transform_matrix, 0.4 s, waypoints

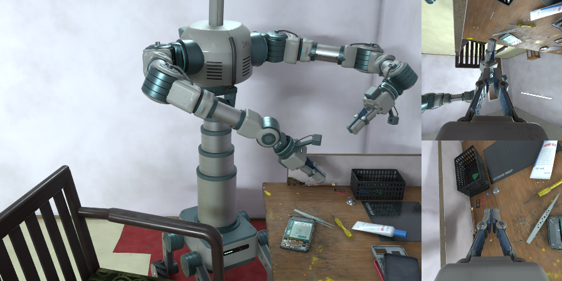R 570 46 847, 24 69 -69, 70 -61 -37, 2. L 564 167 975, 1 -80 -60, 99 -7 11, 6. Base. Camera 1551 -794 1475, -83 41 -38, 45 89 -2
right matrix: 0.674 0.698 0.241 0.570 0.389 -0.614 0.687 0.046 0.628 -0.370 -0.685 0.847; gripper: 0.002
left matrix: 0.130 0.992 0.008 0.564 0.596 -0.071 -0.800 0.167 -0.792 0.109 -0.600 0.975; gripper: 0.006
base: 0.000 0.000 0.000

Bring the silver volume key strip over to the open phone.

right matrix: 0.261 0.923 0.282 0.573 0.531 -0.381 0.757 0.065 0.806 -0.048 -0.590 0.798; gripper: 0.026
left matrix: 0.129 0.992 0.008 0.564 0.596 -0.071 -0.800 0.167 -0.792 0.108 -0.600 0.975; gripper: 0.008
